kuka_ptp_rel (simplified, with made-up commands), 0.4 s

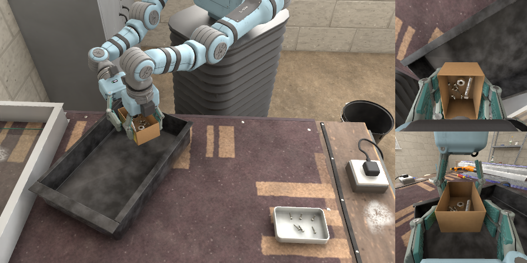R joints 59 -17 27 63 -67 94, 553 154 935, 13 94 -31, 99 -14 1, 90. L joints 74 3 35 8 -111 83, 560 210 940, -2 -11 -99, 99 -13 0, 71. Torso joints 301. Camera 890 797 1625, -46 -51 -73, -74 67 0

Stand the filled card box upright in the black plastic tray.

R: PTP_REL {A1 -2.78, A2 0.59, A3 7.26, A4 -1.78, A5 -2.95, A6 3.88}
L: PTP_REL {A1 -0.25, A2 0.06, A3 0.65, A4 0.04, A5 -0.40, A6 0.01}
L: GRIP(65.8)
